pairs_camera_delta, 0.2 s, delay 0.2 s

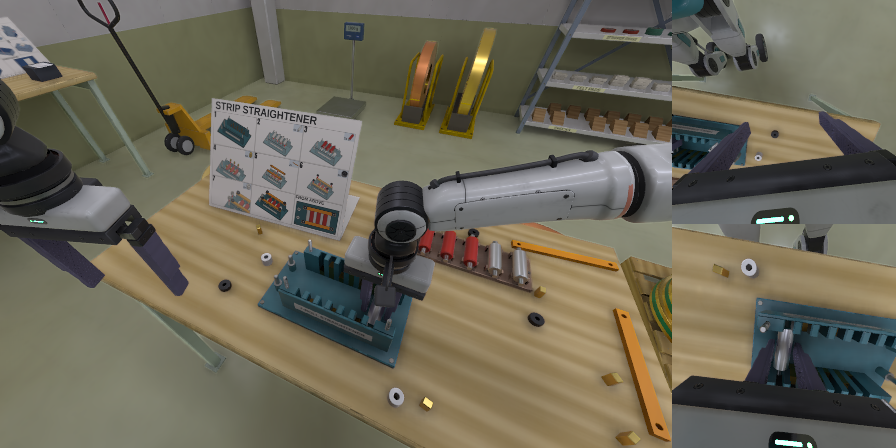R 80 165 505, 0 70 72, -92 -29 28, 35. L -304 86 388, 0 70 71, -100 -7 7, 128. Base. Camera 518, 0 -70 -72

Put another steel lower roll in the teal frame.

R: position x=+0 y=-18 z=-19 | L: position x=+0 y=+0 z=+0 | base forward=+0 left=+0 turn_left=+0.0
